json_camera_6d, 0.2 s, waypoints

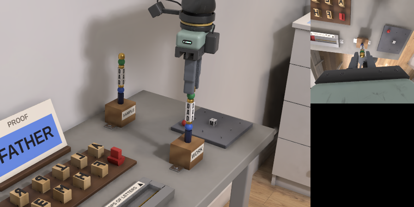R 74 -38 1056, -5 91 40, 34 -36 87, 23. Camera 572, 5 -91 -41
{"arm": {"position": [0.074, -0.038, 1.056], "rotation": [-0.938, -0.179, 0.297, 0.343, -0.365, 0.865], "gripper": 0.023}}

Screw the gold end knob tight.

{"arm": {"position": [0.074, -0.037, 1.056], "rotation": [-0.991, 0.006, -0.133, -0.124, -0.409, 0.904], "gripper": 0.023}}
